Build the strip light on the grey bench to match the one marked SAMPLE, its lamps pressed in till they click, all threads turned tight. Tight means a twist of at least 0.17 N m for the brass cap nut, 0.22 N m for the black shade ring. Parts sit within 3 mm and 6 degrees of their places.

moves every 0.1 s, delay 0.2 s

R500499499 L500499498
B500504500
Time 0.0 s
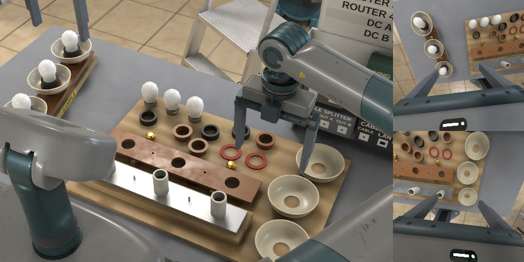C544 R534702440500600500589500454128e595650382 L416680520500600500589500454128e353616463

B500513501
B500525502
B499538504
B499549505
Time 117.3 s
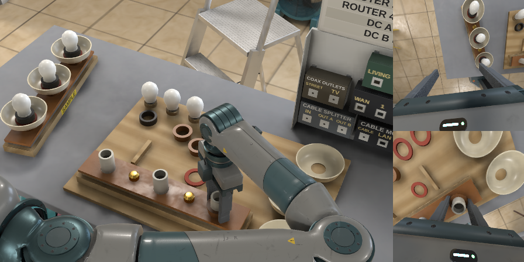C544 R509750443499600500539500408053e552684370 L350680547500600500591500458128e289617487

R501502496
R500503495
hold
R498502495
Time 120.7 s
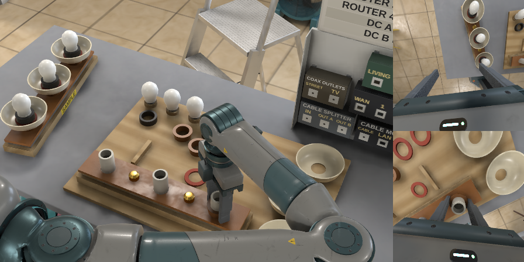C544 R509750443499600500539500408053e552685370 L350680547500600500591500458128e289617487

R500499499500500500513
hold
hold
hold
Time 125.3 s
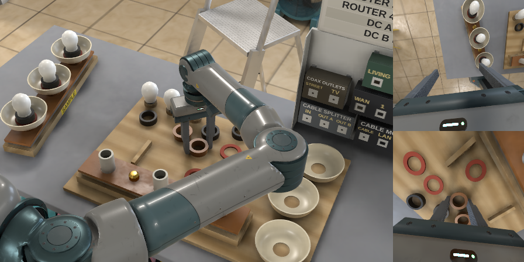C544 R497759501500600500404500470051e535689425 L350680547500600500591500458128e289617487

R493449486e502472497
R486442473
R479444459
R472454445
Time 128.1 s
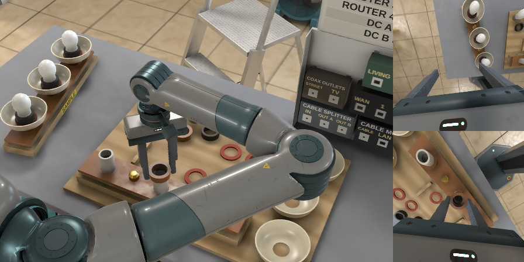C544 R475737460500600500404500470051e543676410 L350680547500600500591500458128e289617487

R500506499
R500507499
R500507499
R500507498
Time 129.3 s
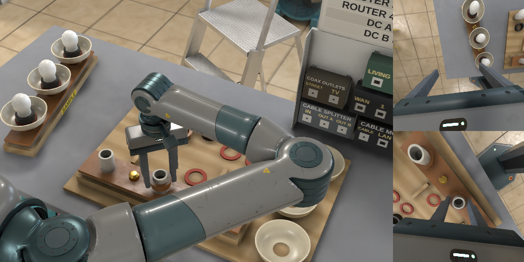C544 R475745460500600500404500470051e543681410 L350680547500600500591500458128e289617487

R500506499
R499506499
R499506499
hold
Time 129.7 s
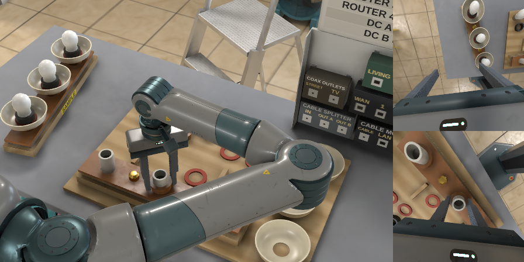C544 R475747460500600500404500470051e543682410 L350680547500600500591500458128e289617487

R500501499
hold
hold
R500500499500500500515
hold
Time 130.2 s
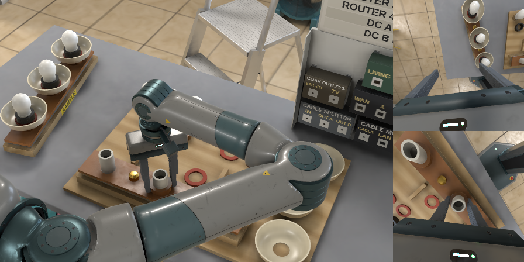C544 R475749460500600500404500470051e543683410 L350680547500600500591500458128e289617487

hold
hold
R500495499500495500500
R500488499500485500500e500490500
R500477499500473500500
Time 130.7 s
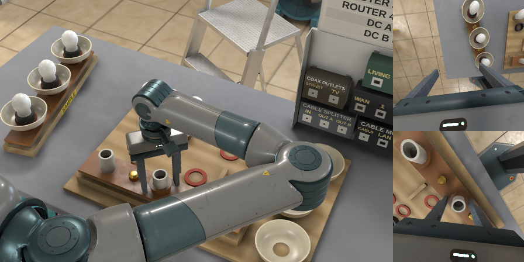C544 R475749460500600500404500470066e543683410 L350680547500600500591500458128e289617487

R500465499500462500500
R501460503500454500500
R502463509500450500500
R505473522500449500500
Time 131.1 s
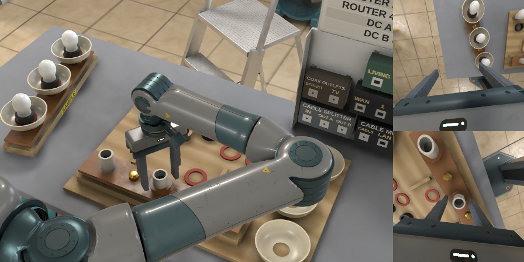C544 R475743460500600500415500448066e543679410 L350680547500600500591500458128e289617487

R508484540500448500500e490495521
R512494557500448500500
R514504569500448500500
R516512574500448500500
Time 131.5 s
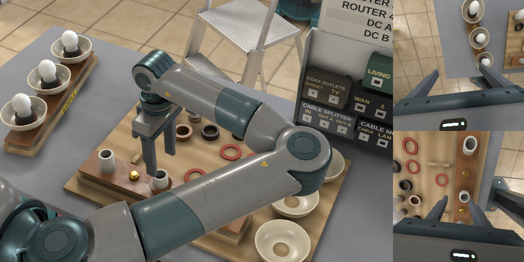C544 R476733466500600500456500410066e542676413 L350680547500600500591500458128e289617487

R516519576501448500500
R516524573501448499500
R515528569502448499500
R514529558502451499500
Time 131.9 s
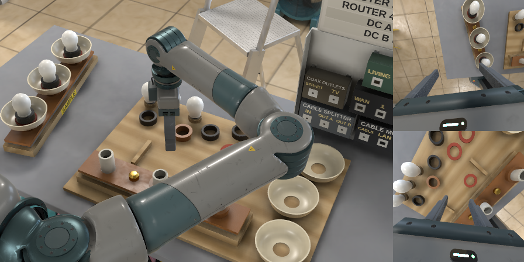C544 R481736490499600499513499401066e535678425 L350680548500600500591500458128e289617487

R511527545502457499500
R508522530502466499500
R505514517502477499500
R503507509
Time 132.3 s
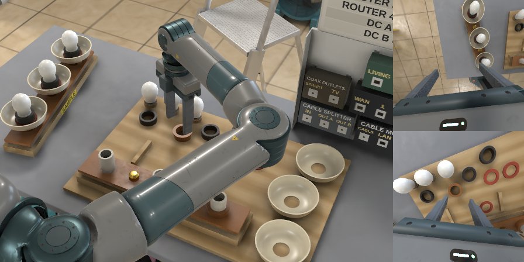C544 R485744508499600499559499419066e527684437 L350680548500600500591500458128e289617487

R501503503501494500500
hold
hold
hold
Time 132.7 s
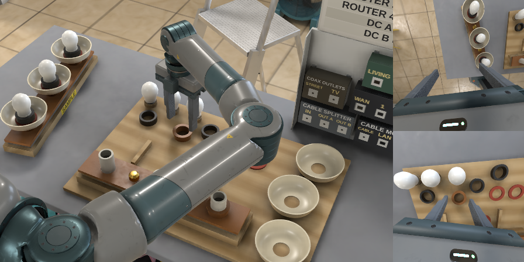C544 R486748515500600500578500437066e525685439 L349680547500600500591500458128e289617487

hold
hold
hold
R501499498
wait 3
R501507497
R502515495
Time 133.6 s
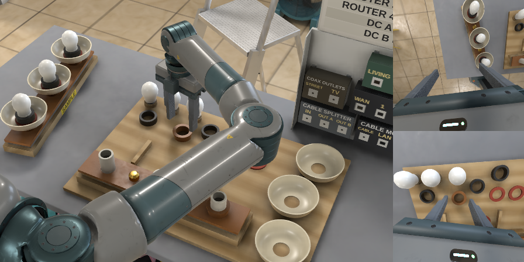C544 R486749515500600500578500438066e525686439 L350680547500600500591500458128e289617487

R502525495
R502528497
R501523498
R500515498
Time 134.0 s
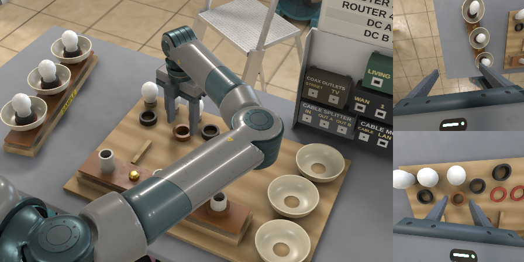C544 R486753514500600500578500438066e525688438 L349680547500600500591500458128e289617487

R500506499
R500502499500500500474
hold
hold
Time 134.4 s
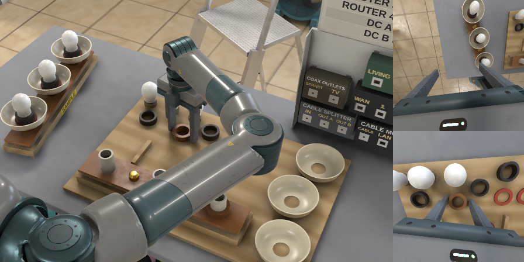C544 R487759514500600500578500438066e525691438 L350680548500600500591500458128e289617487

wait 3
R500492499
R499482498
R495465494
R488452488e502472500
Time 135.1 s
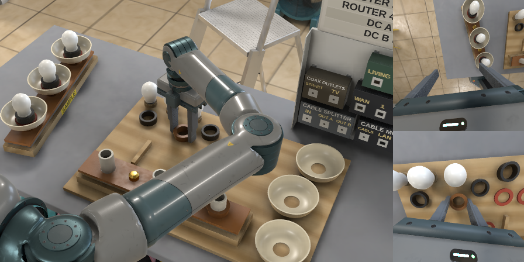C544 R487759514500600499578500438052e525691438 L350680547500600500591500458128e289617487

R476445479
R465446469
R453454460
R445464452
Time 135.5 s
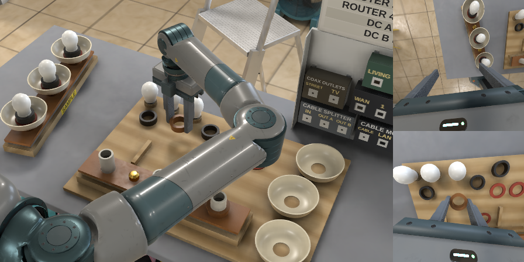C544 R483746511500600500578500438052e526684437 L350680547500600500591500458128e289617487

R440475448
R438485445
R438494446
R441501448
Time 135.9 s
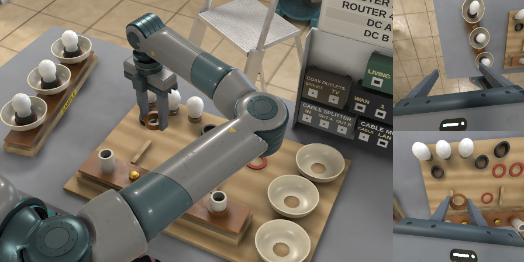C544 R467733498501600501578500438052e526677437 L349680547500600500591500458128e289617487

R451506456e486500515
R462508466
R475507477
R485505486
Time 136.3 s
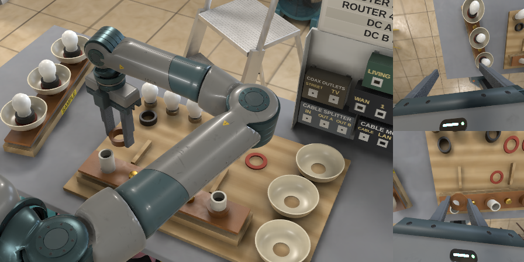C544 R448732481501600501578500438052e522675442 L349680547500600500591500458128e289617487

hold
hold
hold
hold
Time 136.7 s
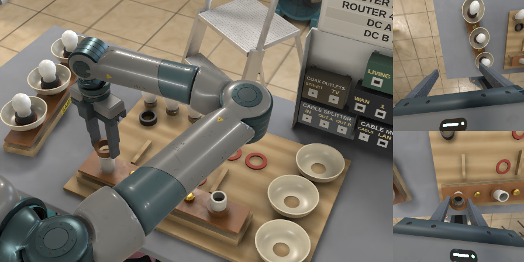C544 R442734476500600500578500438052e520675444 L349680548500600500591500458128e289617487

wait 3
R500500498
R500501498
R500502497
R500504498
R500505498
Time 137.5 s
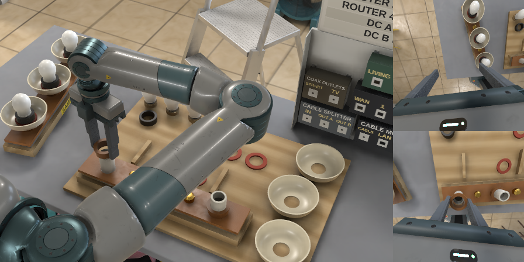C544 R441735476500600500578500438052e519676444 L349680547500600500591500458128e289617487

R500506498
R501507498
R501507499
R501507499
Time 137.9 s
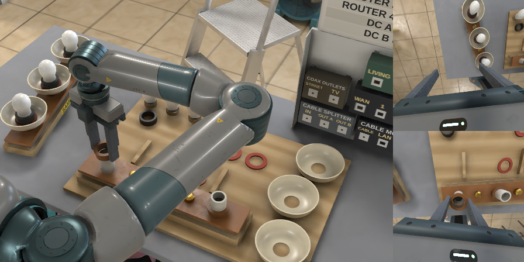C544 R441736475500600499578500438052e519677444 L349680547500600500591500458128e289617487

R500506499
R500506498
R500507498
R500507498
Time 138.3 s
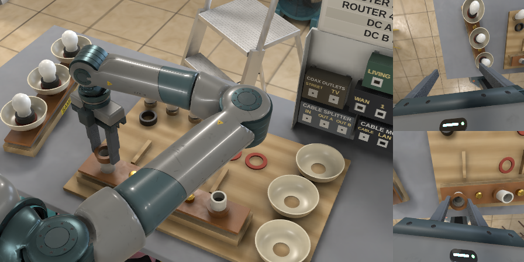C544 R441739475500600499578500438052e520679444 L349680547500600500591500458128e289617487

R500507499
R501506499
R501508499
R501508499
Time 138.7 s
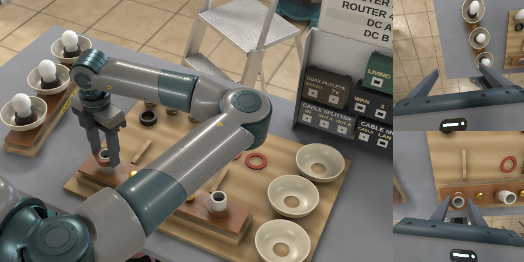C544 R441741475500600500578500438052e520680444 L349680547500600500591500458128e289617487

R500507499
R500506498501500500500
R500506498
R500506499
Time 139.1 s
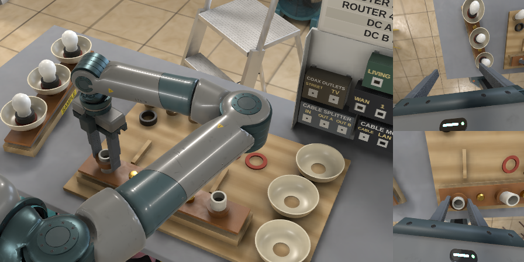C544 R441744475500600499578500438052e520682444 L349680548500600500591500458128e289617487

R501507499
R501507499
R501507499
R500505499
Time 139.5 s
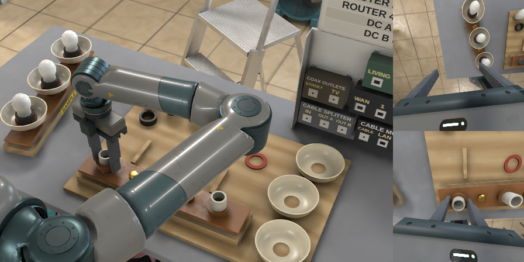C544 R441746475500600500578500438052e520684444 L349680547500600500591500458128e289617487

hold
hold
hold
hold
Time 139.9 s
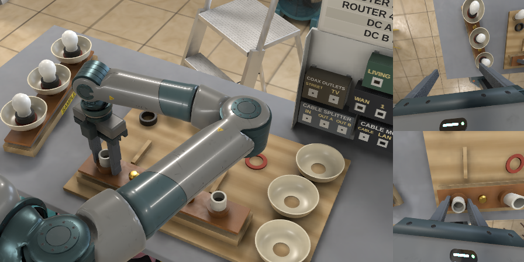C544 R441748475500600500578500438052e520685444 L349680547500600500591500458128e289617487

R501500498500500500514
hold
hold
hold
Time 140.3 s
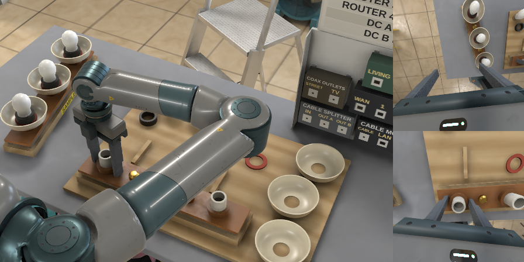C544 R441749475500600500578500438066e520685444 L349680547500600500591500458128e289617487

R500495499500501500500
R500488499
R500476499500502500503
R500465499500503500500
R505461499500504500506
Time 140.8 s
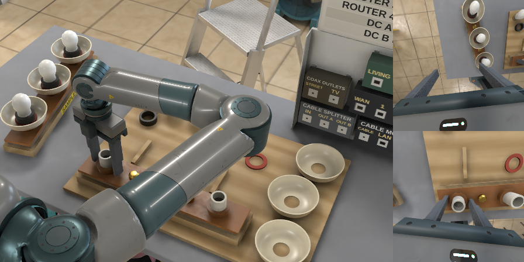C544 R441747475500600500578500437066e520685444 L349680548500600500591500458128e289617487

R513466499500504500500
R530474500500504500506e519484479
R549483501500504500500e530490466
R566488502500504500506
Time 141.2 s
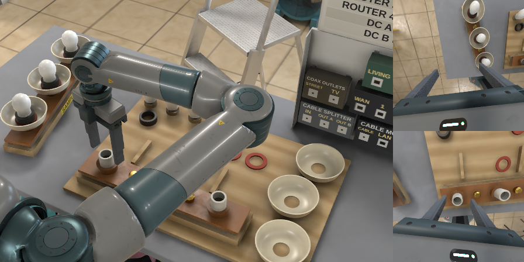C544 R443736476500600500575500434081e520678443 L349680547500600500591500458128e289617487

R577493503500504500500
R582496503500504500506
R584500503500504500500
R584502503500504499506
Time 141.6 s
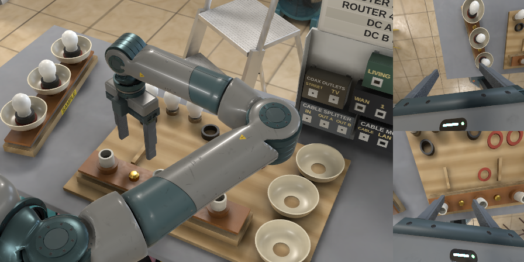C544 R464732477500600500572500431093e531675430 L350680547500600500591500458128e289617487

R585503503500504499500
R585504503500504499506e520504457
R585505503501504499500
R585507502501504499506
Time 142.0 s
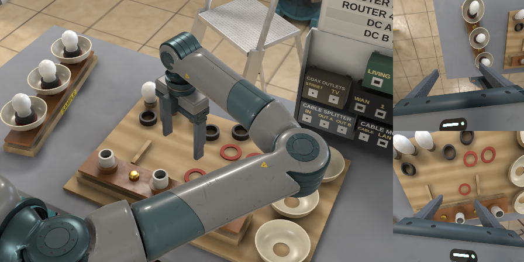C544 R491733479499600500569500428105e542678414 L350680547500600500591500458128e289617487

R584507503501504499500
R584509503500504499506
R584510504500504499500
R584511504500504499505
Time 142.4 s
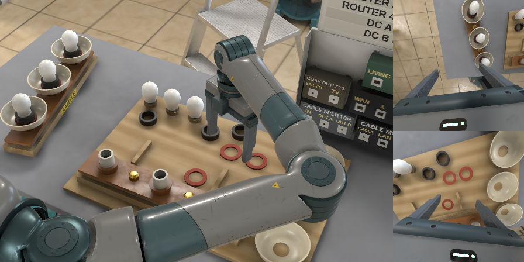C544 R519735480499600500566501425117e547680401 L350680547500600500591500458128e289617487

R584512504501504498500
R582513503501505498506
R579515503501505498500
R569515503e496502514 Le503500502
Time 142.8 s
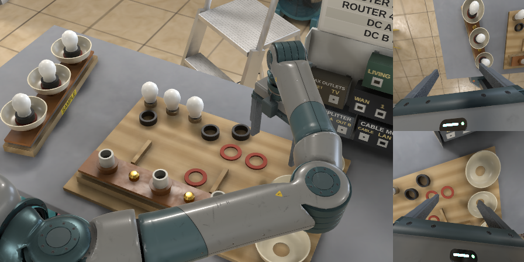C544 R547739481499600500562501422128e548682397 L350680547500600500591500458128e289617487

R555513502500503498500
R539509502500503498500
R523506502
R511503502
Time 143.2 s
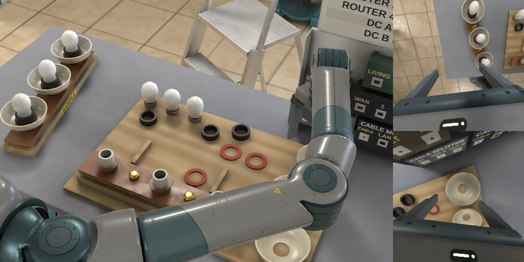C544 R567743482499600500559500419128e547683399 L350680547500600500591500458128e289617487

hold
R501499500
hold
hold
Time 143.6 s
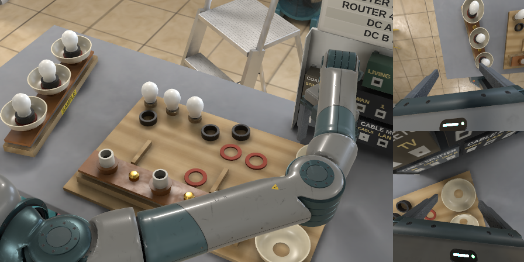C544 R573745483500600500558500418128e547683402 L350680547500600500591500458128e289617487

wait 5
R498499500
hold
hold
hold
hold
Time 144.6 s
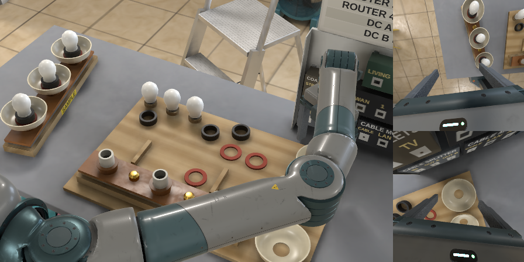C544 R573745483500600500558500418128e547683402 L350680547500600500591500458128e289617487

R501503500
R503509501
R503519501
R502527501
R500527500
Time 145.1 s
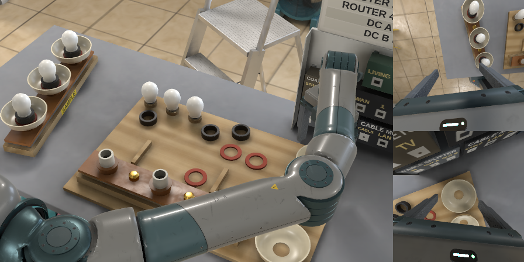C544 R573747483500600500558500418128e547684402 L350680547500600500591500458128e289617487

R500522499
R499514499
hold
R499503499
